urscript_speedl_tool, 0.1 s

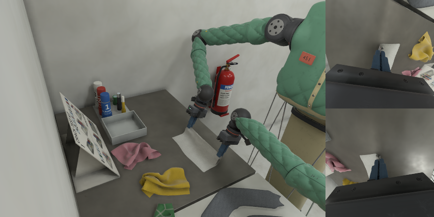R 181 786 1036, -33 92 -19, 81 38 44, 2. L 305 785 815, -33 92 -19, -81 -38 -44, 2. Base. Camera 838, 2 55 84, 100 -3 0

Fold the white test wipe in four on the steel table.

speedl(in_tool([-0.002, 0.092, 0.033, 0.29, 0.03, -0.02]), a=5) # right
rq_move(255) # right
speedl(in_tool([0.006, -0.095, 0.032, -0.24, 0.01, 0.00]), a=5) # left
rq_move(243) # left
set_base([0.000, 0.000, 0.00])
